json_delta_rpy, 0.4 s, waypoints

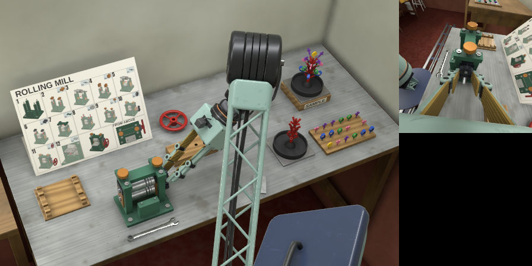R -126 -594 109, 70 -2 -71, -3 -100 0, 39. Base. Camera 411 469 1611, -34 -58 -74, -88 47 4

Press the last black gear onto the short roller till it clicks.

{"arm": {"position": {"x": -5.8, "y": 0.4, "z": 0.5}, "rotation": {"roll": 0.1, "pitch": -0.6, "yaw": 0.0}, "grip": 0.17}, "base": {"forward": 0.2, "left": 0.0, "turn_left": 0.0}}
